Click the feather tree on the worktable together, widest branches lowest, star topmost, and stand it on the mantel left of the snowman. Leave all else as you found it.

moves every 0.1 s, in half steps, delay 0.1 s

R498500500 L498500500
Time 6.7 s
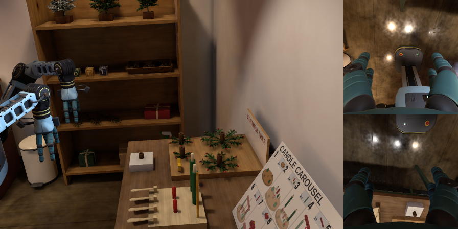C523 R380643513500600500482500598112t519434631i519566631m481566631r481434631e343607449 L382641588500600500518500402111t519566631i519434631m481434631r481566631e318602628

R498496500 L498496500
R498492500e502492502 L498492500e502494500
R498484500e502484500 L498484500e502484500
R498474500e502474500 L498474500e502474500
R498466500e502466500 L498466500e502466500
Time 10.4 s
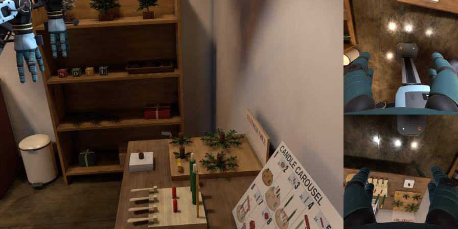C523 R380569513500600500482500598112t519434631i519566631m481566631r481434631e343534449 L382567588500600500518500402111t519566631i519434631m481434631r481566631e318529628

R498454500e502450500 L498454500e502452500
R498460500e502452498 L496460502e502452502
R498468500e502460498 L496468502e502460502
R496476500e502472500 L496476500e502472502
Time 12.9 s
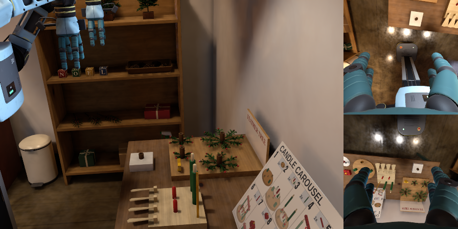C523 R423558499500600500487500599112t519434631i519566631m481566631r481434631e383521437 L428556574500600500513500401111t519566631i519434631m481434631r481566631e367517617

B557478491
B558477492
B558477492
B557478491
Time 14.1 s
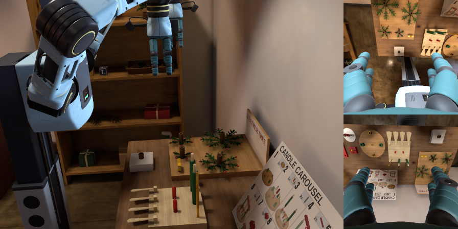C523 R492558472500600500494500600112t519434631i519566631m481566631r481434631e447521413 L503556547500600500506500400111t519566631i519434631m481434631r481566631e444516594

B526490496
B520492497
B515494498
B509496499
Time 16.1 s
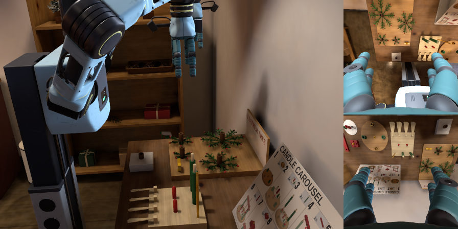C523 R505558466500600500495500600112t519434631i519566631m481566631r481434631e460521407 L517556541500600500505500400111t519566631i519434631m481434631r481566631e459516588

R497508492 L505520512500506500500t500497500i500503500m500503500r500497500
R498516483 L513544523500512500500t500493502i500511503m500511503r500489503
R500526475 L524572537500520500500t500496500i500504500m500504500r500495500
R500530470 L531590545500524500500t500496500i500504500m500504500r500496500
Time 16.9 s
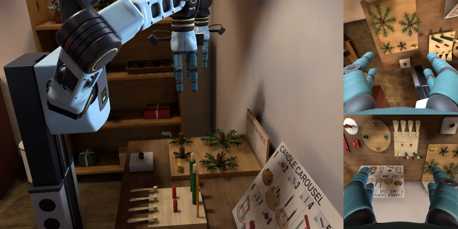C523 R506567458500600500495500600112t519434631i519566631m481566631r481434631e459527400 L526579552499600500483500401095t519556631i519444632m481444632r481556632e464525597

R499550450 L537610555499530497500t500496500i500506499m500506499r500494499
R499552450 L538610556499530497500t500494499i500503498m500503498r500497498
R499550450 L538610556501530498500t500497498i500503498m500503498r500498498e526568525
R499550450 L538610556501530498500t500481497i500526495m500526495r500475495
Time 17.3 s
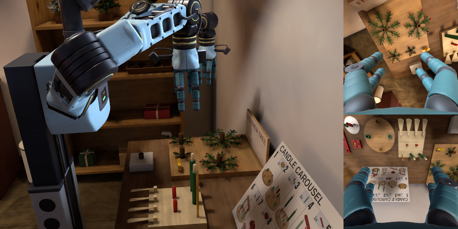C523 R506576449500600500495500600112t519434631i519566631m481566631r481434631e457535393 L533599562500600500465500406072t519545632i519457632m481457632r481542632e468536604

R499550450 L538612556501530498500t500496499i500504499m500504499r500496499
R499552450 L537612558501530498500t500495500i500504500m500504500r500496500
R499552450 L537612555501530498500t500499501
R501550451 L537612555499528497500t500495500i500502500m500502500r500498500
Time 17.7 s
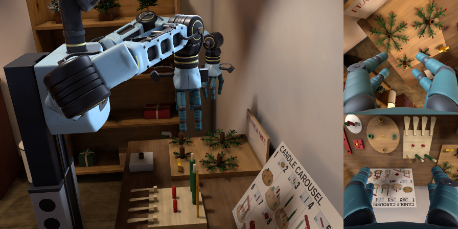C523 R507586440500600501495499600112t519434631i519566631m481566631r481434631e454544387 L540620573499600500448500415052t519536631i519468631m481468631r481532631e473548606

R499546454 L533614549499526497500t500495500i500503500m500503500r500497500
R499542459 L528618542499522497500t500495500i500504500m500504500r500496500
R499536463 L520616531501516498500t500496500i500507499m500507499r500493499
R499532468 L514608521501510498500t500486497i500522494m500522494r500478494
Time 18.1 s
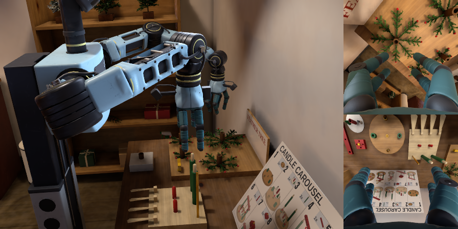C523 R507594431500600500495499600112t519434631i519566631m481566631r481434631e450552382 L546641581499600500435499424043t519530631i519471631m481471631r481529631e477559605

R498528474 L508590511501506498500t500494499i500509498m500509498r500491498
R498522478 L502570505t500501501i500496501m500496501r500504501
R498512487 L499540502
L497518501
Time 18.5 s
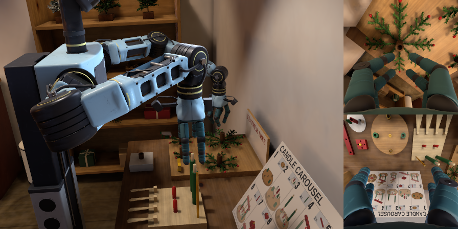C523 R507599427500600500495500600112t519434631i519566631m481566631r481434631e448557380 L548657583499600500432500427029t519524631i519479630m481479630r481521630e481568602

Lt500502500
hold
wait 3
L497496501
hold
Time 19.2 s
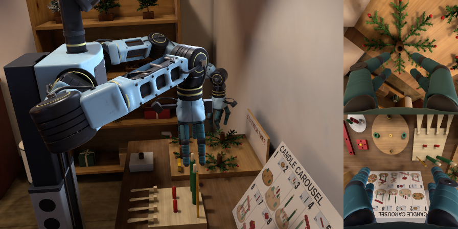C523 R507600426500600500495500600112t519434631i519566631m481566631r481434631e447558380 L548658583500600500432500427039t519528631i519472631m481472631r481528631e481570602

hold
R497498501
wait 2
L500516500t500497499i500504499m500504499r500496499
L502536501t500493499i500511498m500511498r500489498
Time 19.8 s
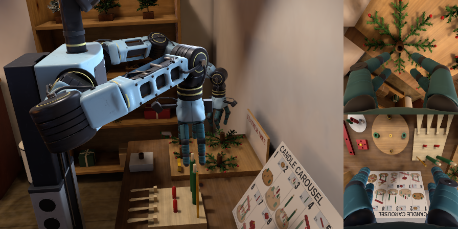C523 R507599426500600500495500600112t519434631i519566631m481566631r481434631e447558380 L548658583500600500432500427039t519528631i519472631m481472631r481528631e481570602

L502552501t500498500i500503500m500503500r500497500
L502556501t500494499i500510498m500510498r500490498
L499548502t500499500i500502500m500502500r500498500
L497538501t500493499i500510498m500510498r500490498
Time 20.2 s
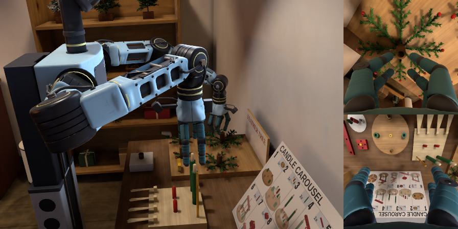C523 R507599426500600500495500600112t519434631i519566631m481566631r481434631e447558380 L548667583499600500432500427026t519522630i519480630m481480630r481520630e482575599

L497520501t500502501i500496501m500496501r500504501
L497508501t500502501
Lt500504501i500493502r500507502
Lt500496500i500502501m500503501r500498501
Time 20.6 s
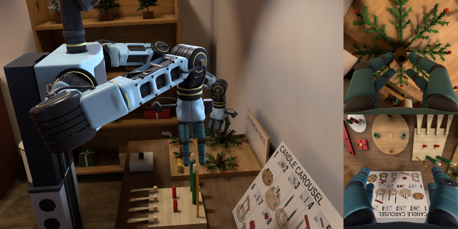C523 R507599426500600500495500600112t519434631i519566631m481566631r481434631e447558380 L548671583500600500432500427026t519522631i519479630m481480630r481520630e483578598

Lm500503501
Lm500504500
Lt500496500i500505500m500505500r500495500
Lt500500501i500502500m500502500r500499500
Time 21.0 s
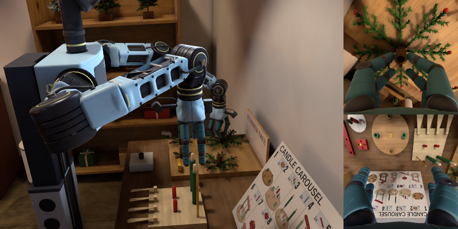C523 R507599426500600500495500600112t519434631i519566631m481566631r481434631e447558380 L549671583500600500432500427020t519518631i519482631m481482631r481518631e483578598

Lt500494498i500510496m500510496r500490496
Lt500488495i500519492m500517492r500483492
Lt500484493i500523489m500522489r500478489
Lt500486494m500516492r500484492
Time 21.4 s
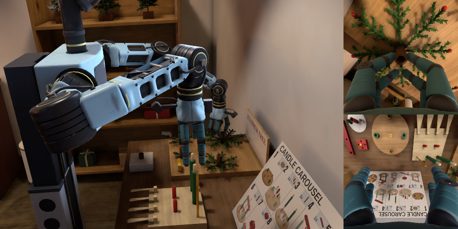C523 R507599426500600500495500600112t519434631i519566631m481566631r481434631e447558380 L549671583500600500432500427016t519516630i519484630m481493627r481507627e483578598

Lt500485494i500524489m500512494r500488494
hold
hold
L498482499
L498464499
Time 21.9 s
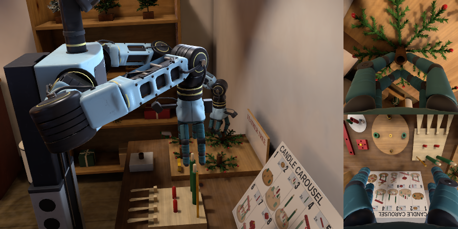C523 R507599426500600500495500600112t519434631i519566631m481566631r481434631e447558380 L548671583500600500432500427015t519516630i519484630m481494626r481506626e483578598

L497438501
L495420502
L490404497
L478398491
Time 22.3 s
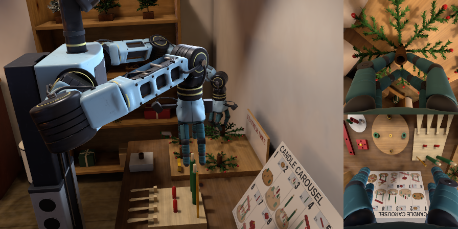C523 R507599426500600500495500600112t519434631i519566631m481566631r481434631e447558380 L548659583500600500432500427015t519516630i519484630m481494626r481506626e482572601

L450416474
L422446459
L402476446
L395494443499498502500e462490539
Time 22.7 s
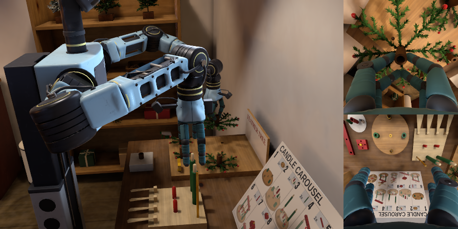C523 R507599426500600500495500600112t519434631i519566631m481566631r481434631e447558380 L539646578501600500432501427015t519516630i519484630m481494626r481506626e476563608

L391504441e467500533
L391506441
L391506441
L391506441
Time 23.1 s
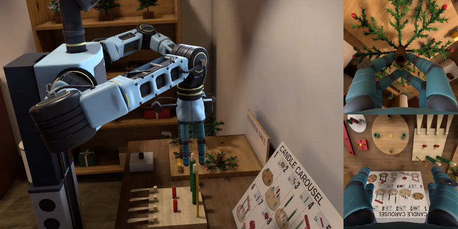C523 R507599426500600500495500600112t519434631i519566631m481566631r481434631e447558380 L521646567501600500433501426015t519516630i519484630m481494626r481506626e469561615

L398506445
L409508450
L429514463
R497498501 L449520473
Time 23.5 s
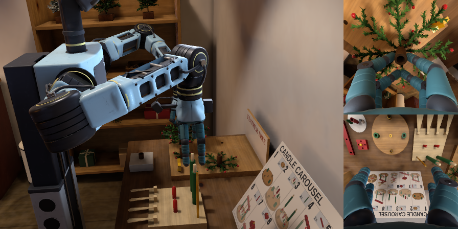C523 R507599426500600500495500600112t519434631i519566631m481566631r481434631e447558380 L503648558501600500433501426015t519516630i519484630m481494626r481506627e466561617

L472516485
hold
hold
L497500501
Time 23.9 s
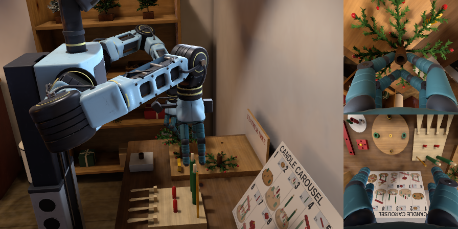C523 R507599426500600500495500600112t519434631i519566631m481566631r481434631e447558380 L499650555500600500433500426015t519516630i519484630m481494626r481506627e467562617

hold
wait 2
B497500500
B486500500
B470500499
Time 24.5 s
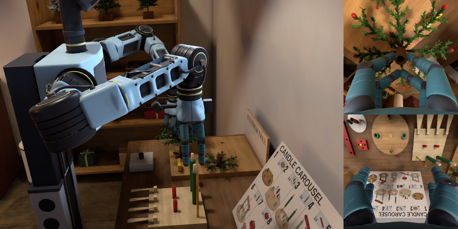C523 R507600426500600500495500600112t519434631i519566631m481566631r481434631e447558380 L498650555500600500433500426015t519516630i519484630m481494626r481506627e467562617

B456500499
L484494501499500497500 B447500498
L488496501 B443500498
B444500499
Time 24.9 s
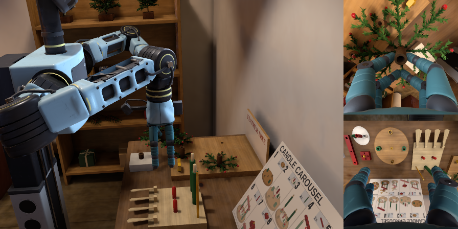C523 R485599425500600500496500600112t519434631i519566631m481566631r481434631e429558379 L478650554500600500432500426015t519516630i519484630m481494626r481506627e449562616

B451500499
B462500499
B476500499
hold
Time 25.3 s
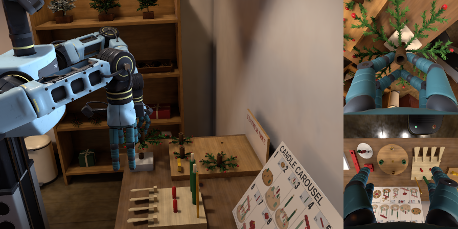C523 R465599424500600500496500600112t519434631i519566631m481566631r481434631e408557378 L458650552501600500432500427015t519516630i519484630m481494626r481506627e429563615

hold
hold
hold
hold
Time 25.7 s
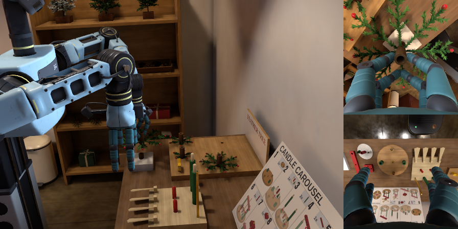C523 R467600424500600500496500600112t519434631i519566631m481566631r481434631e406557378 L459651552500600500432500427015t519516630i519484630m481494626r481506627e427563614

hold
hold
hold
hold
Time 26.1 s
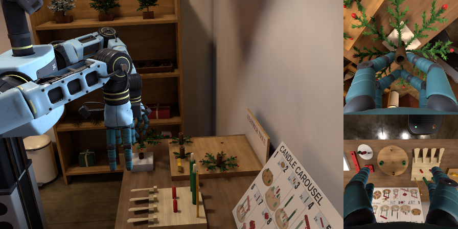C523 R465599424500600500496500600112t519434631i519566631m481566631r481434631e405558378 L458650552500600500432500427015t519516630i519484630m481494626r481506627e426563615

hold
hold
hold
hold
